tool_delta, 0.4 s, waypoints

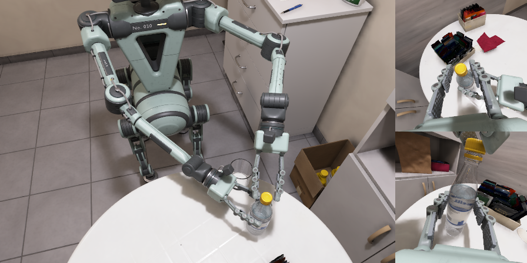R 177 828 352, 81 17 -56, -57 0 -82, 56. L 177 712 360, -10 58 -81, -99 0 13, 43. Camera 1659, -1 78 62, 100 1 0

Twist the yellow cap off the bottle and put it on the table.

R500500500500500500497 L502495500460501528500
